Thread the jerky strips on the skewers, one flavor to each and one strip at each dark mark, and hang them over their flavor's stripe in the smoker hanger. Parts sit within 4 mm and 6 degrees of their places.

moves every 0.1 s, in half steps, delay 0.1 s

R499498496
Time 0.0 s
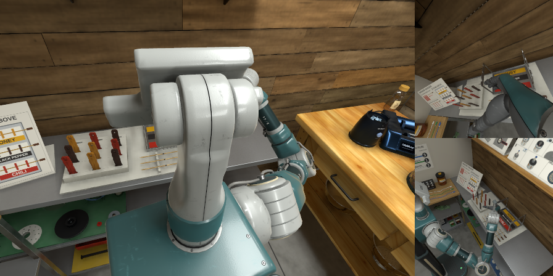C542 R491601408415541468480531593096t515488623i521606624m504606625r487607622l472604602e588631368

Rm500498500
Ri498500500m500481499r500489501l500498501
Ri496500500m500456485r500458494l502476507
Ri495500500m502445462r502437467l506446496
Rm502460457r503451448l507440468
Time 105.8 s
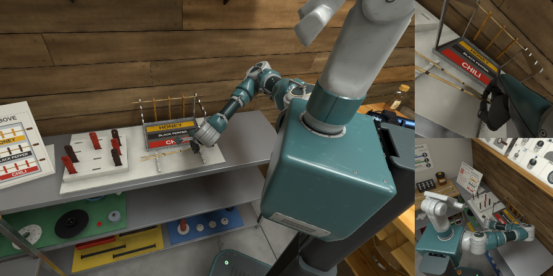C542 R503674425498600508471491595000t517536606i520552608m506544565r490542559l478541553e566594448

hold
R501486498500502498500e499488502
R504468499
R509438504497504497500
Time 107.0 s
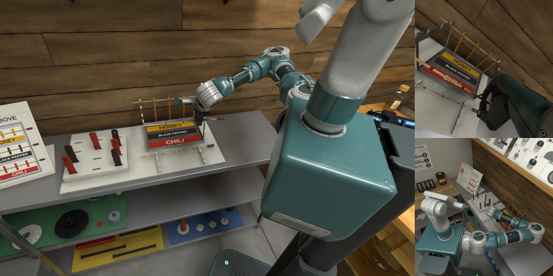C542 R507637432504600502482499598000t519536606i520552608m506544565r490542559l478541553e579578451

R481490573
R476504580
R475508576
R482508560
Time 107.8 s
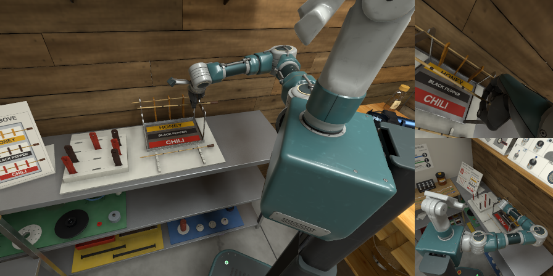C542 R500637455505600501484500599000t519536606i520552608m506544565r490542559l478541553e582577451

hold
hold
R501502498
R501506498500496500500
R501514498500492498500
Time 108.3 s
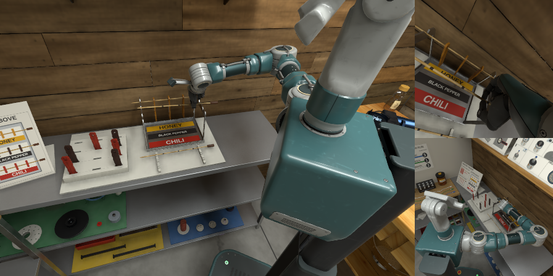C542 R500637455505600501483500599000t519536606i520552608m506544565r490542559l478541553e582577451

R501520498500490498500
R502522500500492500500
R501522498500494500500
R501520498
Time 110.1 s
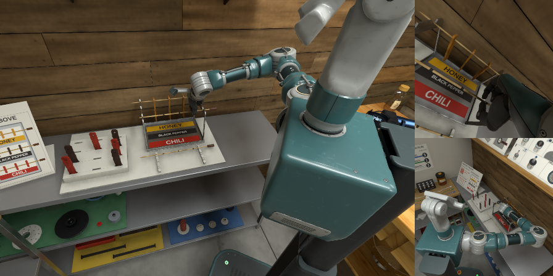C542 R500645455506600501477500597002t519532606i519555608m506544565r490542559l478541553e583579450

R501500498t499497499m500500506r501498504l501498505
Rt499501499m500500505r501498503l501498503
R501498498r500500502l501499503
R501492498m500500502r500500502
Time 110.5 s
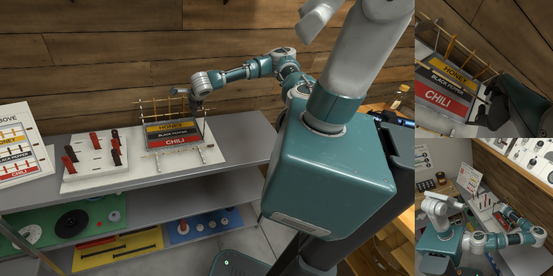C542 R500646455506600501477500597013t518527606i518566608m506544572r490539563l479539558e583579450

R501486498
R501480496m500500501r500500502
R505468495r500501501
R511454495
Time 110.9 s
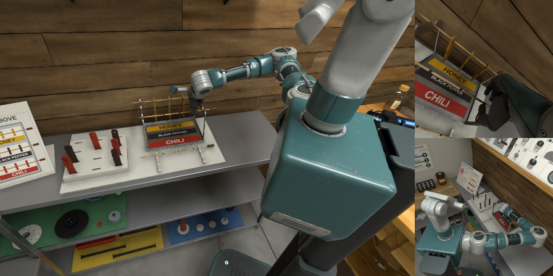C542 R500643455505600501477500597012t517528606i517566608m506544574r490539565l479539559e583579450

R517444496
R525436494
R523440492
R519456493
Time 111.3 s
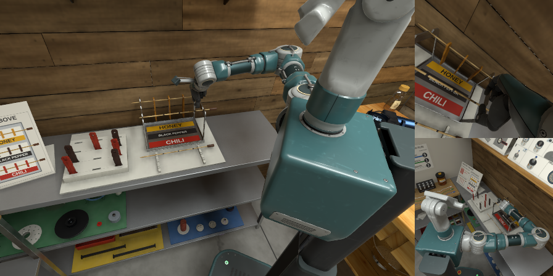C542 R503633455505600501477500597012t517528606i517566608m506544574r490540566l479539559e588577450

R509476496
R503490497
R501496498
hold
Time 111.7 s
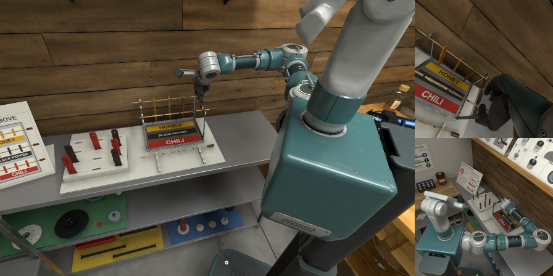C542 R506627454505600501477500597012t517528606i517566608m506544574r490540566l479539559e590575450

hold
Rt504502501i499503502m500500501
Rt525514503i499521509m499499515r500499504l500500501
Rt542532495i500547507m497529545r498508534l500499513
Rt542548482i506562493m497581544r494550554l493521540
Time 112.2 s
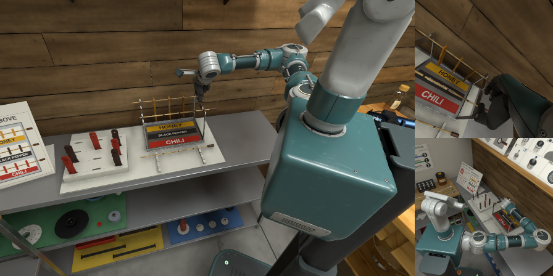C542 R506627454505600501477500597011t525531608i516573612m506542578r491540567l479539559e590575450

Rt521555470i508548485m499601512r492594532l483564537
Rt496547469i508525486m501574485r494594495l478579510
Rt487528481i505509492l486558486
Rt491511492i503501499r500517487l496519489
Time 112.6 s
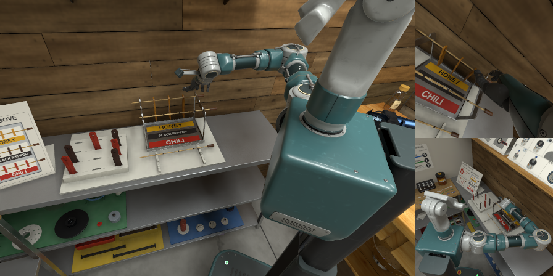C542 R506627455506600501477500597032t567592581i524637603m504641613r483626613l462597602e590575450

Rt498501501i500484509m500492505r501499500l500505496
Rt504497502i498460512m500468513r502479512l502493505
Rt502496505i497451503m500448507r503455513l506474509
Rt503495504i498462494m500451496r503448502l508460504
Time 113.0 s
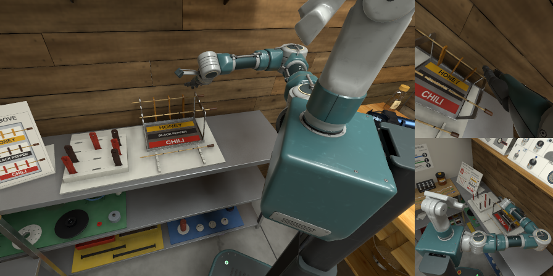C542 R506627454506600501477500597010t559602575i525619612m504634616r483635606l459617591e590575450

Rt504495503m500472493r502460493l507463495
Ri500493496l504479493
Rm500496498
Rl501497499
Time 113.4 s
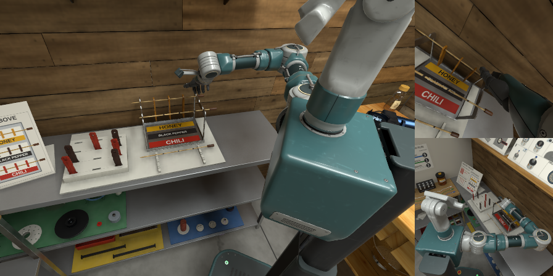C542 R506627454506600501477500597000t563596579i523581605m504586613r486580606l467572592e590575450

R503498495500492500500i499486492m500483490r501485491l502487492
R505496497500482498500i499477481m501474479r501475479l502480482
R511494495497464497500i500496498m500495497r500496497l500497497
R517494496495442495500t499501500i500497498m500497498r501498498l500498498
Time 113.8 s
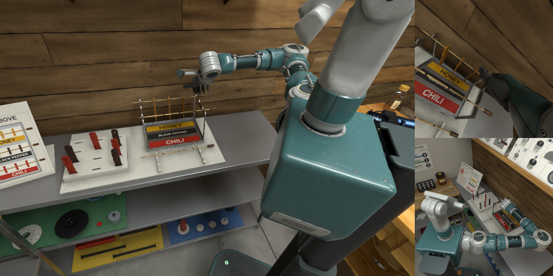C542 R506627454506600501471501596000t564596579i522566595m505568601r486563596l470557583e592575449

R525492494492424494500t497502500i500497497m499497497r502498497l500499498
R527490493492416494500t496502500i500496497m500495496r501496497l500498498
R525490494492414494500t496502500i500496496m500495496r500496496l500498498e570496475
R524492496492412494500t497501499i500496496m500496495r500496496l500498498e556500478
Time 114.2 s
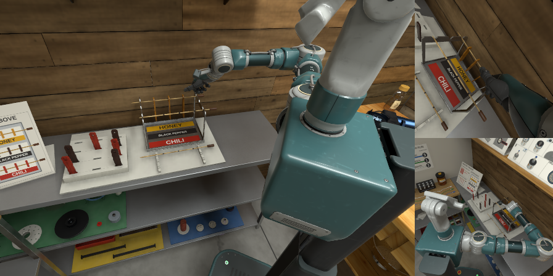C542 R511625454511599500430507571000t562597579i522561592m505563597r488559591l470554579e606573445

R524492496492412494500t497501499m500496495e541502484
R524492496492412494500t497501499i500497497m500497496r500498497e526502488
R526496496494412493500t496501499i500498497m500497497r500498497l500499499
R526500498497414495500i500498497m500498497
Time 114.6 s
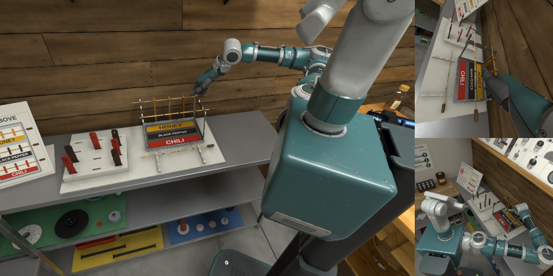C542 R516624453515599503403515518000t558599578i522557588m505558592r488555587l470552577e614574442

R526506498501414494500t498501500m500498497r500498498l500499499
R526512498505412495500i500499498r500499498
R526518496509412494500t510496502i500501500m500501500r500500499l500498496
R526524496511414495500t508496502
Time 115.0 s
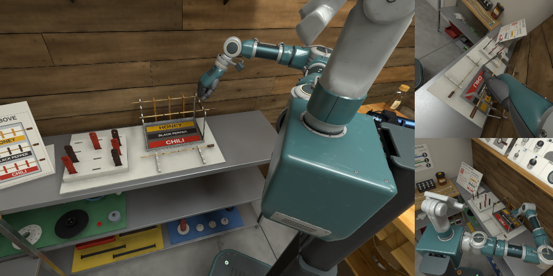C542 R521625454515598512411519459000t555600578i522555584m505556588r488553584l470551576e613574442

R526528496514414497500t507497501
R526530496514412497500
R526530496516412496500
R523532494516414498500
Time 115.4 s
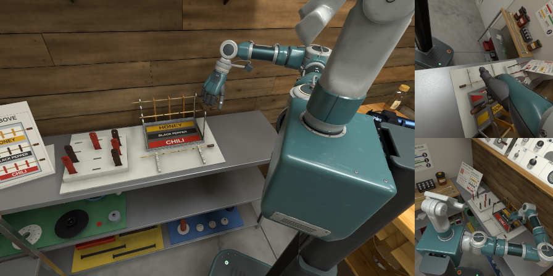C542 R526631454506596527451527417000t564596580i522556585m505557589r488554584l471550573e610574443

R521534493514418499500
R519536495512424497500
R513542501512436497500
R504550509508454498500
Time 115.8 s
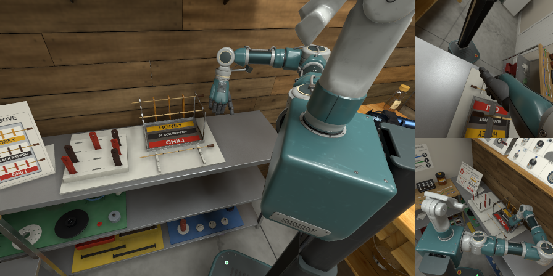C542 R529638454489593535505535407000t564596580i522556585m505557589r488554584l471550573e608574444

R494558518504472499500
R489564523502488500500
R487558524
R492540516
